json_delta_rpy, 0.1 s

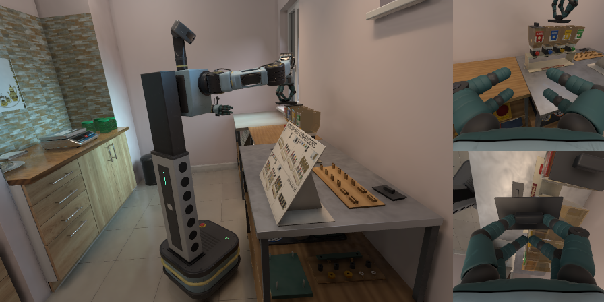R 506 -361 331, -1 1 -100, 81 -58 -1, 38, tips 19 -26 131, 19 28 131, -19 8 127, -19 -8 126. L 490 63 248, 42 -90 -14, -91 -42 0, 48, tips 19 32 115, 19 -32 115, -19 -32 115, -19 32 115. Base. Camera -777 -1083 494, 68 67 -30, 68 -73 -9

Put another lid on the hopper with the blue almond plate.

{"right": {"position": {"x": 10.5, "y": -13.6, "z": -4.7}, "rotation": {"roll": -0.3, "pitch": -0.2, "yaw": -2.1}, "grip": 0.20}, "left": {"grip": 0.42}}
